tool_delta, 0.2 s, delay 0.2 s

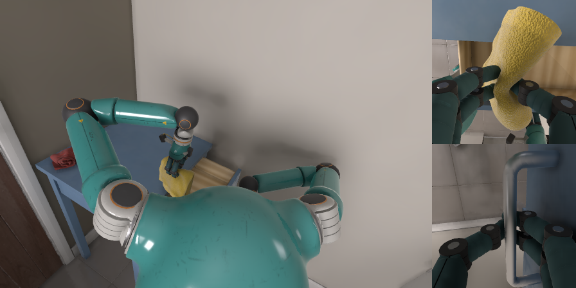R 184 830 574, -16 98 7, -88 -17 44, 0, tips 0 0 142, 12 6 146, -12 6 146. L -50 588 582, -8 100 4, 46 0 89, 7, tips 0 13 144, 12 -11 146, -12 -11 145. Base. Camera 1530, 10 60 79, 99 -16 0

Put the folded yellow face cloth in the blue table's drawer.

R500495496t500512492i500483491m500484492 L452498557500502500493t500482491i500513495m500512495 B500500500
